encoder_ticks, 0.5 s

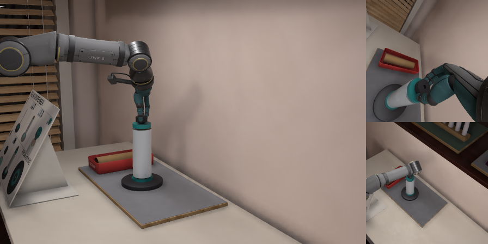R joints 14 60 6 37 30 70 -73, 656 -19 984, 0 0 -100, 58 81 0, 28, tips 12 19 104, 17 61 105, 3 58 105. Torso joints 553. Base. Camera 148 -1105 1241, 50 84 -22, 86 -51 1
2204,2732,2113,2465,2393,2839,1216,28,12,19,104,17,61,105,3,58,105,553,0,0,2048

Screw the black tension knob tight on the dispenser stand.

2081,2522,1974,2828,2372,2487,1600,13,15,39,99,17,45,101,3,51,103,553,0,0,2048
